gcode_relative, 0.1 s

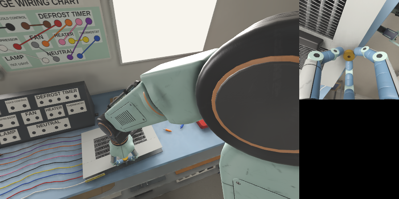R 312 211 74, 1 0 -100, -100 0 -1, 27, tips 0 -22 147, 18 11 147, -18 11 147. Base. Camera 54 185 633, 69 -22 -69, -30 -95 0

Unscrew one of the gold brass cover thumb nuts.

G91 G1 X0.0 Y0.0 Z0.0 A0.0 B0.0 C-12.4 S29.1
M100 (index) 1.3 0.7 0.0
